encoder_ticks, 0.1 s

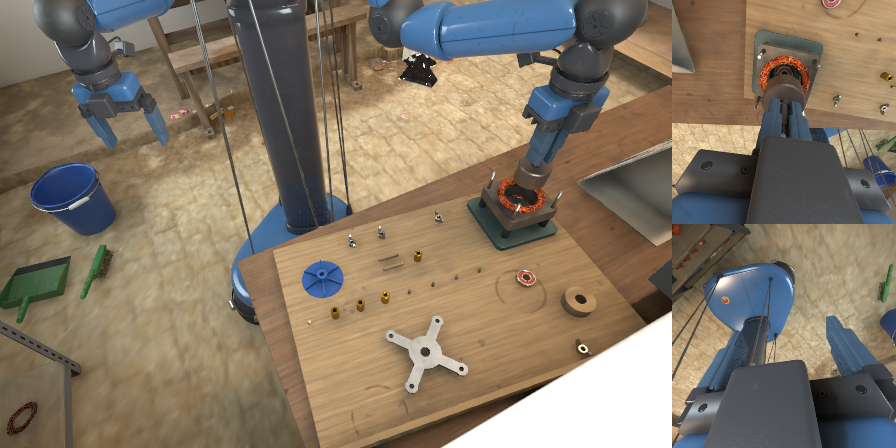R joints 12 -35 138 0 -103 -12, 216 -244 181, 0 0 -100, 0 -100 0, 94. L joints 46 4 108 0 -111 -31, 336 482 185, 0 0 -100, 27 -96 0, 11. Torso joints 823. Base. Camera 812 155 635, -62 -3 -79, 3 100 -6
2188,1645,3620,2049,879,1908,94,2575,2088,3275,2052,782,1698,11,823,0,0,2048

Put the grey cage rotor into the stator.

2189,1646,3620,2050,879,1907,94,2573,2081,3249,2051,815,1700,6,823,0,0,2048
